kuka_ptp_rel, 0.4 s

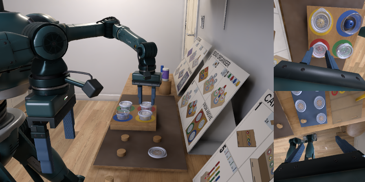R joints 112 84 -100 131 -81 96 -133, 317 -330 978, 1 1 -100, 0 -100 -1, 105. L joints 96 41 -106 98 -87 77 135, 472 186 876, 0 -1 -100, -98 19 0, 41. Torso joints 355. Base. Camera 499 -728 1240, -7 94 -33, 100 7 0

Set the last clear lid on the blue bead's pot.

R: PTP_REL {A1 -4.62, A2 -16.64, A3 -0.67, A4 -7.73, A5 -1.06, A6 -6.12, A7 8.09}
R: GRIP(71.0)
L: PTP_REL {A1 5.65, A2 4.18, A3 3.46, A4 4.76, A5 3.99, A6 6.53, A7 -26.71}
L: GRIP(93.2)
SET_torso({t1 1.5})
